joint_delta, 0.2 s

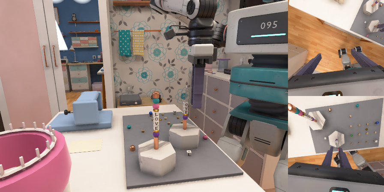R joints 119 21 -116 101 -66 72 -64, 431 -70 922, 1 0 -100, -72 -69 0, 25. L joints 130 55 -100 115 -59 101 -118, 355 234 1066, 0 0 -100, 0 -100 0, 128. Torso joints 307. Base. Camera 868 231 1078, -60 -76 -25, -78 63 -2

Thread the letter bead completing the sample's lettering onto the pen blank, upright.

R511464491492519484689500 B500500500
